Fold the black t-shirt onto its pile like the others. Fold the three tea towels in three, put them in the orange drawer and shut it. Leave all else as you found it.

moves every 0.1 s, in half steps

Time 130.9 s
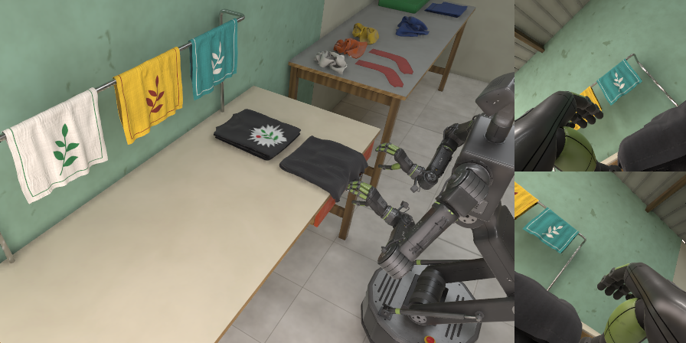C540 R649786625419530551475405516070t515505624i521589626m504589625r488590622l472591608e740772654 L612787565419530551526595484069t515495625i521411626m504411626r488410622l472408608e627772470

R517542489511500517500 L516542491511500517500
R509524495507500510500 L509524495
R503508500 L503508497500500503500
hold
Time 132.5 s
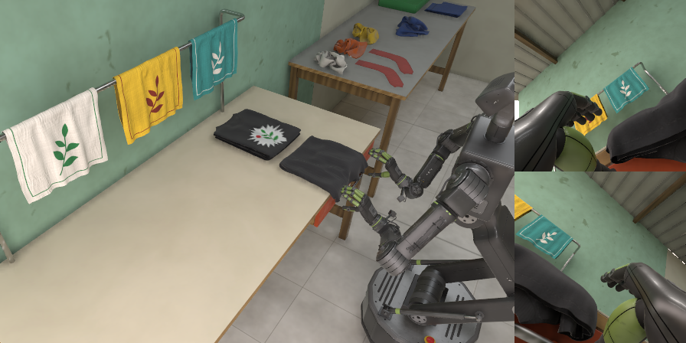C540 R642798632417518552485402510096t515488623i521606624m504606625r488606621l472604603e734777651 L604795569417517552515598491084t515503625i521404626m504404626r488403622l473404607e627775476

R474498516 L481498512
R474498516 L483498511
R474500516 L484498509
R474498516 L485498511
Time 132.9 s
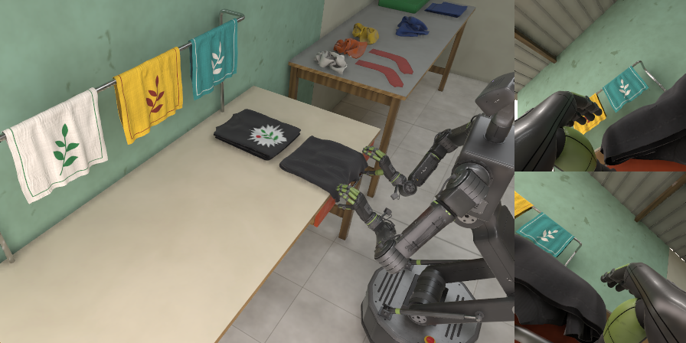C540 R636798635417518552485402510096t515488623i521606624m504606625r488606621l472604603e731776651 L600795571416518552515598490084t515503625i521404626m504404626r488403622l473404607e626775478

R478498515 L487498509
R485498511 L490498507
R491498505 L494498503
hold
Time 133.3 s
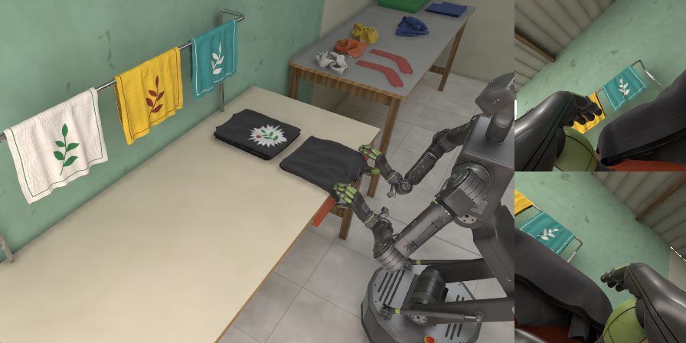C540 R632798637417518552485402510096t515488623i521606624m504606625r488606621l472604603e729776651 L598795572417518552515598490084t515503625i521404626m504404626r488403622l473404607e626775479

hold
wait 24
R503496500t500504501i500498501m500497500r500497500l500498501 L503496503i500501500m500502500r500501500l500502501
R504492499t500519502i500488501m500488500r500487500l500491505 L504494502t500490500i500511500m500512500r500511500l500511503
R504490499m500488500l500490505 L504494502l500511502
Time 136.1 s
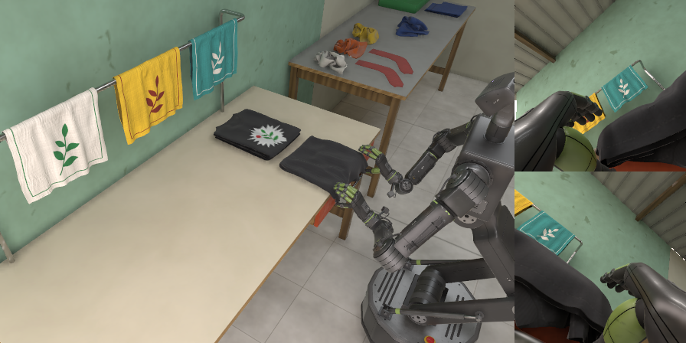C540 R633797637417518552485402510094t515494624i521602625m504602625r488602621l473600605e729776651 L598794573417518552515598490079t515501625i521407626m504408626r488406622l473407608e626775479

R503490497t500515501i500487500m500488500r500488500l500490504 L503494500t500491500i500510500m500512500r500511500l500511501
R503488497t500512500i500489500m500488500r500488500l500490503 L501494499t500492500i500510500m500512500r500511500l500512500
R503488497t500513500i500487500m500488500r500488500l500490501 L501494499t500491500i500511500m500512500r500512500l500512500
R506490497t500514500i500488500m500488500r500488500l500487500 L501494499t500492500i500511500m500511500r500512500l500505500
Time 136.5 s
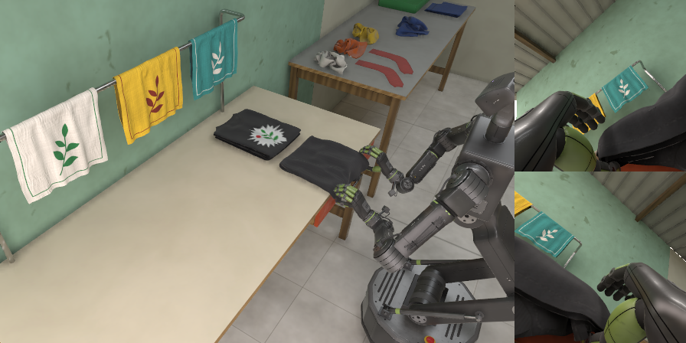C540 R633795637417518552485402510057t515513625i521585625m504586625r488585621l473586609e730775652 L599793573417518552515598490051t515489625i521422626m504424626r488422622l473424609e626775479

R507490496t500511500i500488500m500488500r500488500l500489500 L503494497t500491500i500506500m500506500r500506500l500504500
R509490495i500488500m500488500r500488500l500490500 L503494497t500490500i500505500m500503500r500505500
R509490495t500502500i500495500m500495500r500495500l500495500 L501494499t500497499i500505499m500503499r500508500l500508500
R509490495t500501500i500496500m500495500r500496500l500497500e498494504 L501494499t501485496i500513497m500508498r500510500l500509500
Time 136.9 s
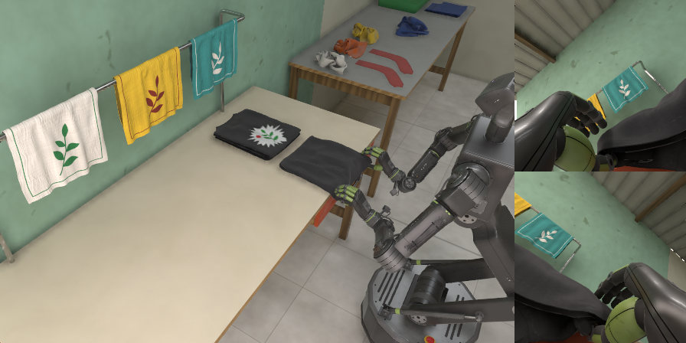C540 R635793636417518552485402510034t515523625i521571625m504572625r488572621l473573609e731775652 L599792572417518552515598490034t515479625i521430626m504431626r488431622l473429609e626774478

R509490495t501507498i500496499m500498499r500495500l500495500 L503494500t500494498i500503499m500502499r500505500l500505500
R507490496501500501500t502520495i500489498m500495499 L503494500t501486497i500504499m500502499r500502500
R507492493t503527491i500485496m500493498r500495500l500496500 L501494499t499504502i500494502m500495501r500493500l500493500
R506490495t502517495i500491498l500497500 L503494497i500495501
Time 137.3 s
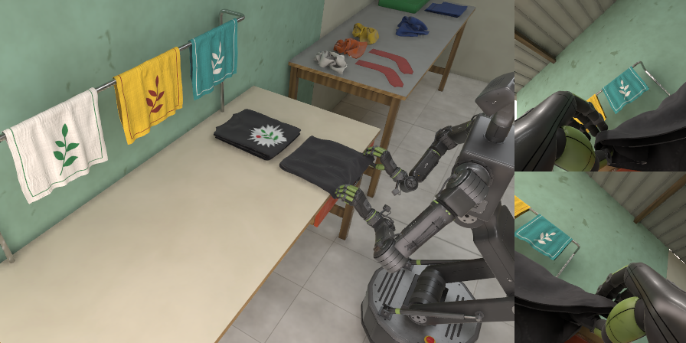C540 R636791635416517552485401509010t516540620i521561623m504568624r488567621l472568609e731774653 L599791572417518552515598490019t516468622i521435624m504434624r488435622l472433609e626774478

R506490497t500503500i500497500m500496500r500496500l500496500 L503494497m500497501l500495500
R506490497t499495502i500500501m500499501r500496500l500496500 L501494499
R506490497t499494503i500500501r500496500l500496500 L501494499
R506490497t499494503r500496500l500497500 L501492499
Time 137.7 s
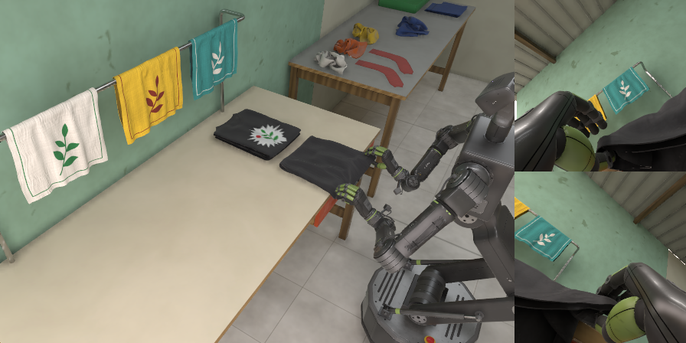C540 R638789634416517552485401509008t516540621i521560624m504564624r488562622l472564609e732773654 L600791572417518552515598490030t515475625i521431625m504431625r488430622l472428609e625774478

R504490496t500495502i500501501 L501492499
R504490496t500497501r500498500l500498500 L501490499
R503490497m500499500r500498500l500498500 L501488499e493494501
R501490499t500498500 L500488500
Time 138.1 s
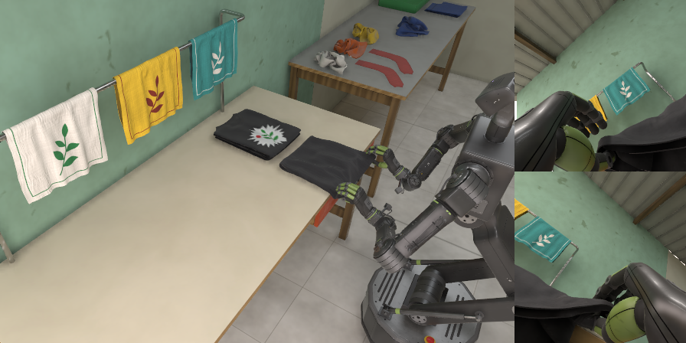C540 R638788634416517552485401509013t515535623i521561625m504564624r488559622l472561609e733773654 L600789572416518552515598490030t515476625i521431625m504431625r488430622l472428609e625773477

R500490500 L501488501
R501488499t500498501m500500501 L501488499
R501490499i500501500 L501488499
hold
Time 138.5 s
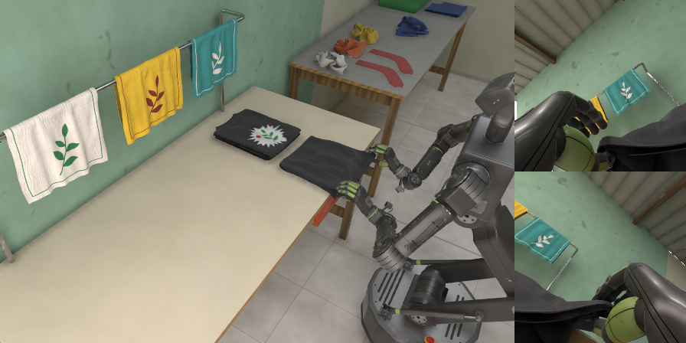C540 R638786634416517552485402509015t515533624i521561625m504564625r488558622l472560609e733772655 L600786572417518552515598490030t515476625i521431625m504431625r488430622l472428609e624772477

R501496501t500494500i500506500m500504500r500510500l500509500 L500496500
Rt500492500i500507500m500506500r500512500l500511500
R501498499m500505500r500510500l500509500
Rl500505500
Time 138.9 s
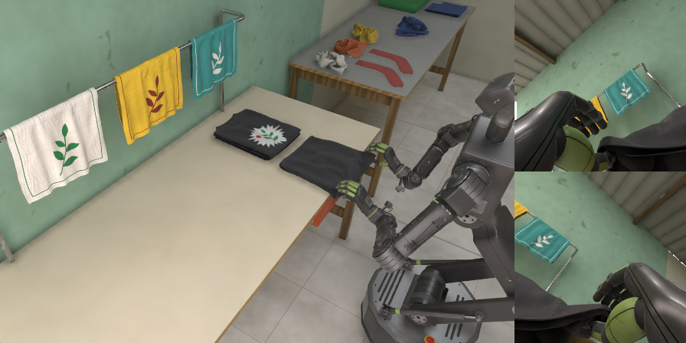C540 R638785634416517552485401509028t515526624i521568625m504569625r488569622l472570609e733772655 L600786572417518552515598490030t515476625i521431625m504431625r488430622l472428609e624772477

hold
hold
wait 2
R499498496
R498498491
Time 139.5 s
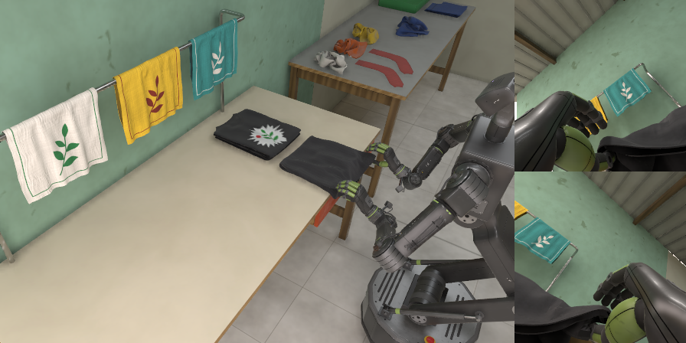C540 R638785633416517552486401509030t515525624i521569625m504569625r488570622l472572609e733772655 L600786572417518552515598490030t515476625i521431625m504431625r488430622l472428609e624772477

R495498488
R492496488
R491496487
R489496485
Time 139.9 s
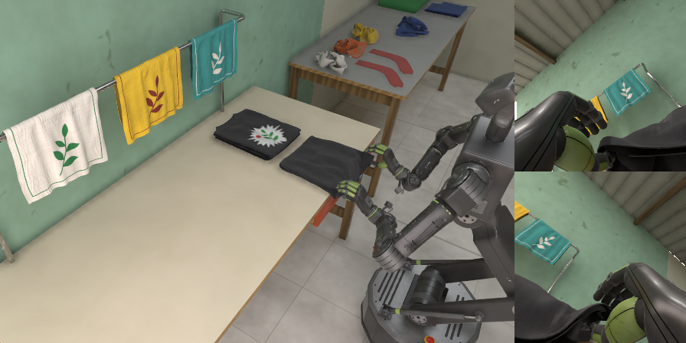C540 R636785630416517552486401509030t515525624i521569625m504569625r488570622l472572609e731774653 L600786572417518552515598490030t515476625i521431625m504431625r488430622l472428609e624772477

R492498485
R492498485
R492498485
R491496487
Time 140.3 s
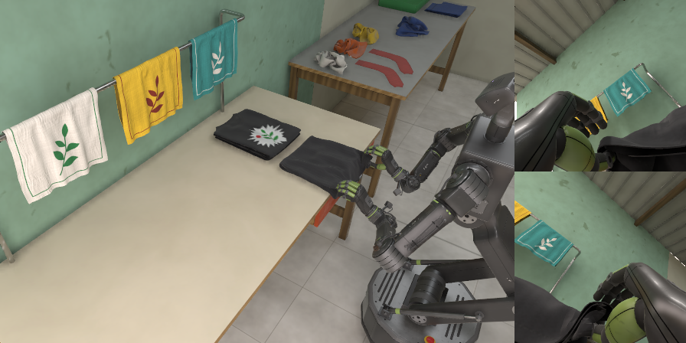C540 R634785627416517552486401509030t515525624i521569625m504569625r488570622l472572609e729775651 L600786572417518552515598490030t515476625i521431625m504431625r488430622l472428609e624772477

R491496487
R492496485e485502495
R492498485
R491496487
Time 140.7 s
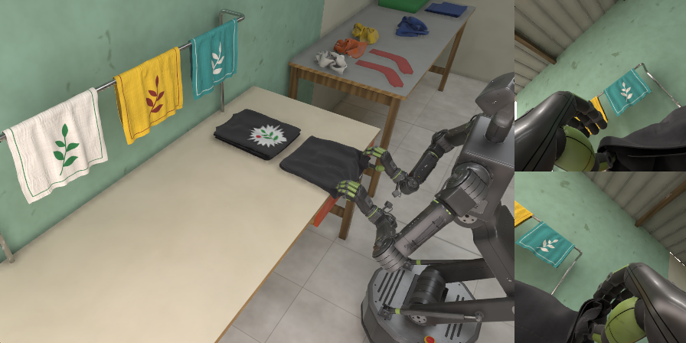C540 R632785624416517552486401509030t515525624i521569625m504569625r488570622l472572609e726776650 L600786572417518552515598490030t515476625i521431625m504431625r488430622l472428609e624772477

R492498485
R492498485
R492496485
R492496488
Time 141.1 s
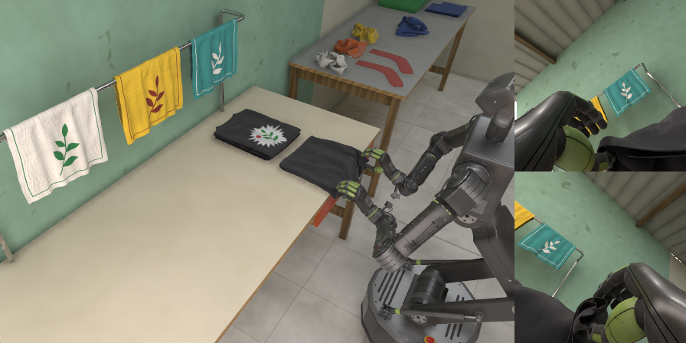C540 R630784621416517552486401509030t515525624i521569625m504569625r488570622l472572609e724778648 L600786572417518552515598490030t515476625i521431625m504431625r488430622l472428609e624772477

R493498490
R495498491
hold
hold
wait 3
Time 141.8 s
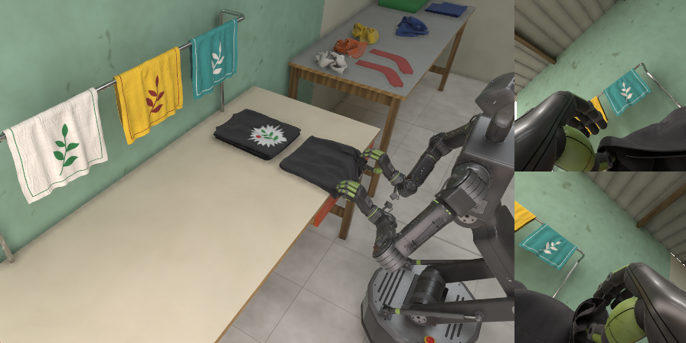C540 R629784620416517552485401509030t515525624i521569625m504569625r488570622l472572609e723779647 L600786572417518552515598490030t515476625i521431625m504431625r488430622l472428609e624772477

R501498501
hold
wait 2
R505498506
R509498510
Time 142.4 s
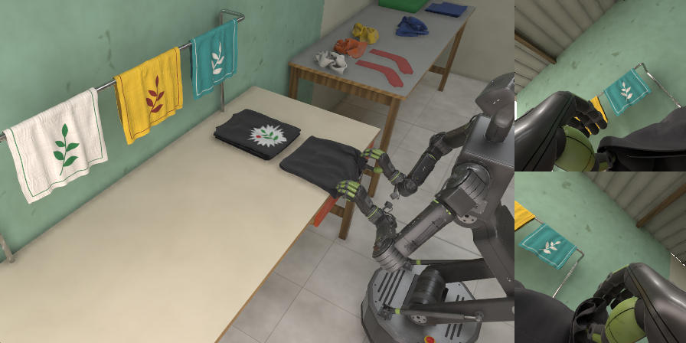C540 R630784621416517552485401509030t515525624i521569625m504569625r488570622l472572609e723778647 L600786572417518552515598490030t515476625i521431625m504431625r488430622l472428609e624772477

R512500516
R515500522
R516500523
R516500523
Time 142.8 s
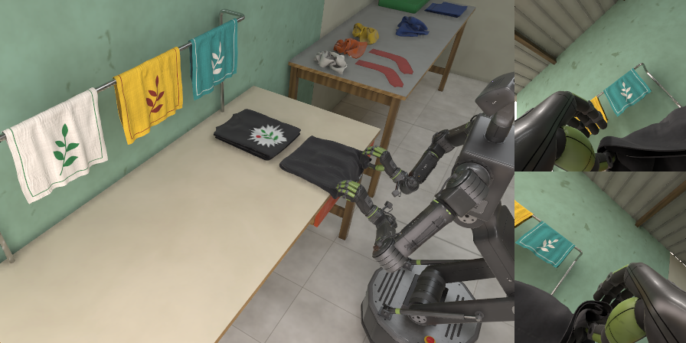C540 R633784626416517552485401509030t515525624i521569625m504569625r488570622l472572609e727777650 L600786572417518552515598490030t515476625i521431625m504431625r488430622l472428609e624772477

R516500523
R516500523e512486516
R516500523
R515500522
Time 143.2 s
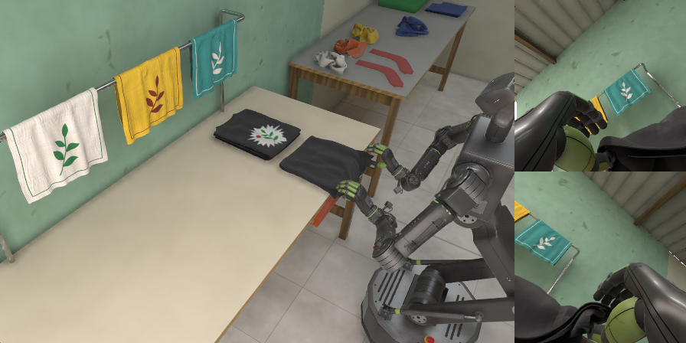C540 R636785631416517552486401509030t515525624i521569625m504569625r488570622l472572609e730774653 L600786572417518552515598490030t515476625i521431625m504431625r488430622l472428609e624772477

R513500518
R509500513
hold
R501498501
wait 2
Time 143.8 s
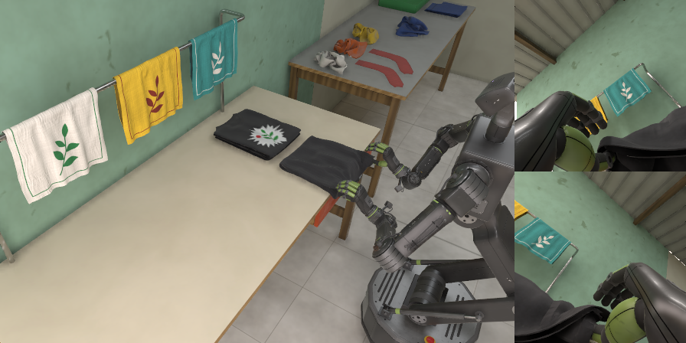C540 R637785633416517552485401509030t515525624i521569625m504569625r488570622l472572609e733772655 L600786572417518552515598490030t515476625i521431625m504431625r488430622l472428609e624772477

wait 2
Rt500505500i500496500m500495500r500495500l500495500 Lt500494500i500504500m500505500r500506500l500505500
Rt500506500
R500500500i500496500m500495500r500495500l501494500 L500498500t500494500i500504500m500505500r500506499l500505500
Rt500505500i500496500m500495500r500495500l501494500 Lt500495500i500504500m500505500r500506499l500505500
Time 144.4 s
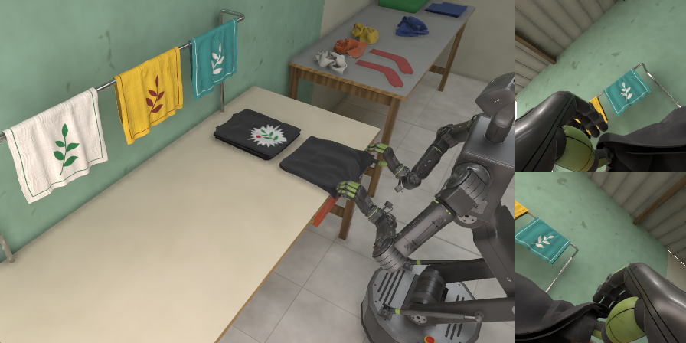C540 R637785633416517552486401509020t515530624i521565625m504564625r488564622l472566609e732772655 L600786572417518552515598490019t515470625i521435625m504436625r488436622l472433609e624772477

Rt500504500i500496500m500495500r500495500l500494500 Lt500495500i500504500m500505500r500506500l500505500
Rt500504500i500496500m500495500r500495500l500494500 Lt500495500i500504500m500505500l500505500
Rt500504500i500496500m500494500r500495500l500494500 Lt500495500i500505500m500505500r500505500l500506500
Rt500504500i500496500m500494500r500495500l500494500 Lt500495500i500505500m500505500r500506500l500506500
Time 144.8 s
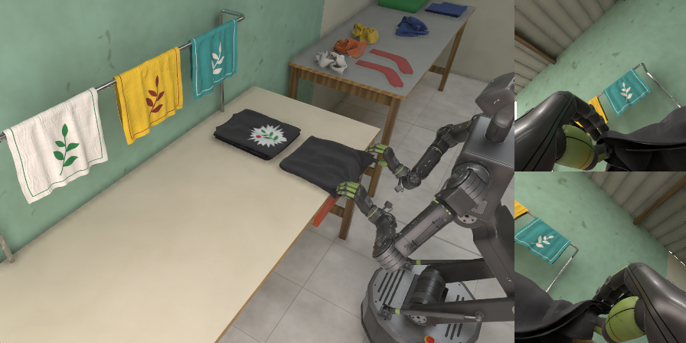C540 R637785633416517552486401509009t515535624i521560625m504557626r488558622l472558610e732772655 L600786572417518552515598490008t515464625i521440625m504442625r488443622l472440609e624772477

Rt500504500i500496500m500494500r500495500l500494500 Lt500495500i500505500m500505500l500506500
Rt500505500i500495500m500494500r500495500l500494500 Lt500494500i500505500m500505500r500505500l501506500
Rt500505500i500495500m500494500r500495500l500494500 Lt500494500i500505500m500505500r500506500l501506500
Rt500505500i500495500m500494500r500495500l500495500 Lt500493500i500505500m500506500r500506500l500506500
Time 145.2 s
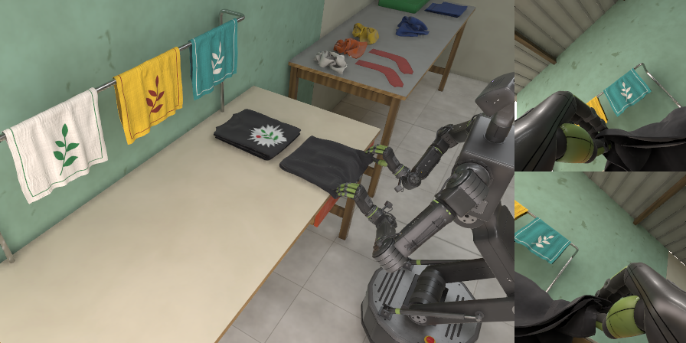C540 R637785633416517552486401509000t515538625i521556626m504551626r488552622l472551610e732772655 L600786572417518552515598490000t515460626i521445626m504447626r487450622l473448610e624772477

Rt500507500i500494500m500495499r500495500 Lt500493499i500507499m500506499
Ri500493499r500496500 Lt500496499i500508499m500506499
Rt500504499i500492498 Lt500494498i500506498m500504498
Rt501518494i499489496m501493497 Lt501478493i499511496m501507497
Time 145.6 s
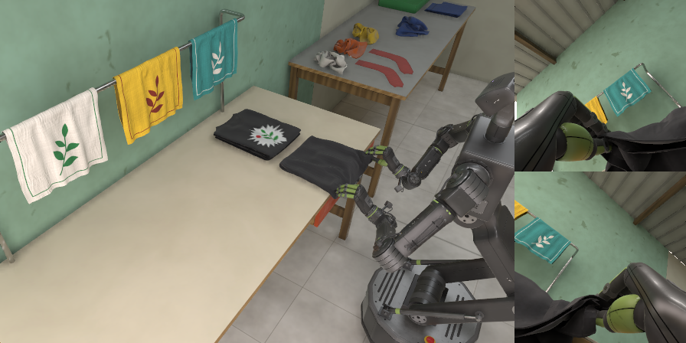C540 R637785633416517552485401509000t515537626i522553626m503550627r488547622l472549610e732772655 L600786572417518552515598490000t515462626i522448626m503450626r488453622l472451609e624772477

Rt503533485i498483492m501489494 Lt503463485i498516493m501510495
Rt505544476i497477489m502486492 Lt506452476i497522489m502512493
Rt505543477 Lt506454476m502513493
Rt506537479m502492495 L500500500i494520490
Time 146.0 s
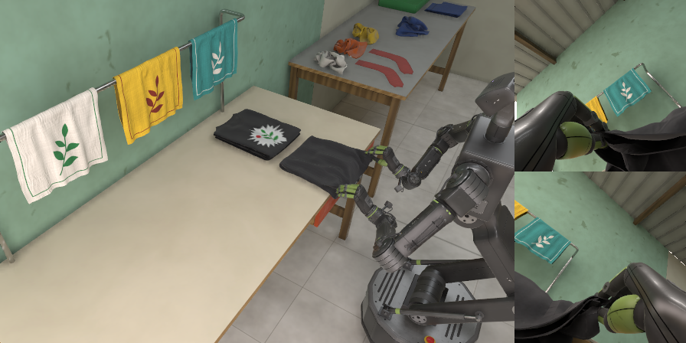C540 R637785633416517552485401509000t514545624i522554627m503544624r488547622l472549610e732772655 L600786572417518552515598490000t512455625i522448626m501451626r487453622l472451609e624772477

R500498500 Li496522489
hold
L499498501
R499500501
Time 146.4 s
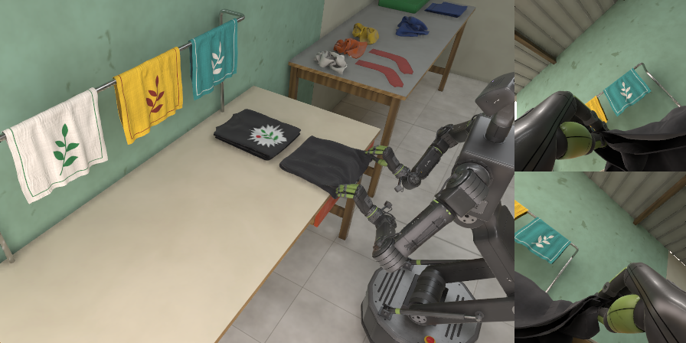C540 R637785633416517552485401509000t514545624i523554627m505545625r488547622l472549610e732772655 L599786572417518552515598490000t512454624i522447626m501450627r487453622l472451609e624772477

hold
L500500500
R500498500 L499500501
hold
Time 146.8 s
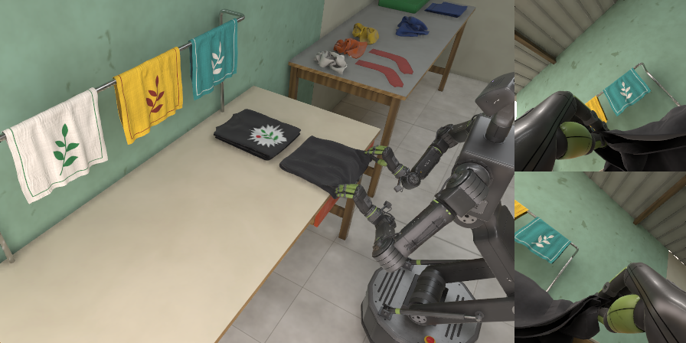C540 R637785634416517552485401509000t514545624i523554627m505545625r488547622l472549610e732772655 L599787573417518552515598490000t512454624i522447626m501450627r487453622l472451609e624772477

R500500500
R500500500 L500498500
hold
hold
hold
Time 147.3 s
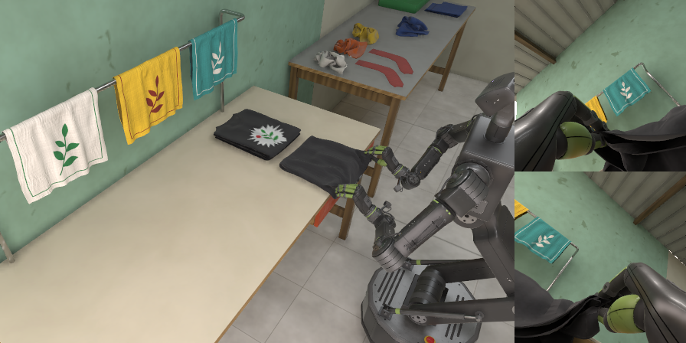C540 R637786634416517552485401509000t514545624i523554627m505545625r488547622l472549610e732772654 L599787573417518552515598490000t512454624i522447626m501450627r487453622l472451609e624772477

R500484500497500497500 L500486500499500499500
R499470501496500493500 L499470501496500493500
R497454503495500488500 L494452503495500488500
R494442505492500485500 L493442504491500487500
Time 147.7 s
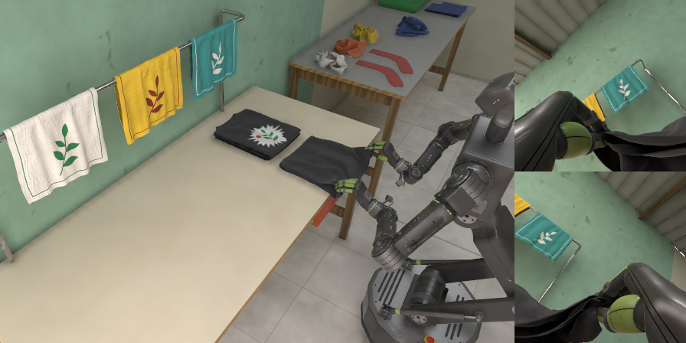C540 R636779634418525552479403513000t514545624i523554627m505545625r488547622l472549610e733770657 L598779573418525551521597487000t512454624i522447626m501450627r487453622l472451609e622770475

R491436508489500485500e502466526 L490436507489500485500e478466488
R490438509488500484500e496464525 L488436508489500483500e475464493
R488438511489500483500e495466524 L485436508489500483500e476466495
R488440511489500483500e492468521 L487440509489500483500e477468499
